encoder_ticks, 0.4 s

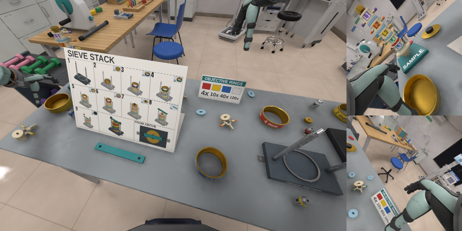R joints 123 69 -78 93 113 -95 82, 617 -185 317, 0 0 -100, 100 0 0, 81, tips 13 -10 103, 18 89 104, 3 90 105. L joints 53 58 4 61 80 -88 15, 650 532 82, 0 0 -100, -100 -2 0, 81, tips 13 28 92, 18 -107 92, 3 -108 93. Torso joints 136. Base. Head 0 36. Camera 223 1 474, 62 0 -79, 0 -100 0
3447,2834,1162,3108,3335,969,2977,81,13,-10,103,18,89,104,3,90,105,2654,2713,2094,2740,2953,1041,2219,81,13,28,92,18,-107,92,3,-108,93,136,0,0,2048,2048,2457

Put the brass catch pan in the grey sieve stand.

3447,2834,1162,3108,3335,969,2977,81,13,-10,103,18,89,104,3,90,105,2639,2701,2094,2726,2942,1075,2186,81,13,29,92,18,-107,92,3,-107,93,136,0,0,2048,2048,2457
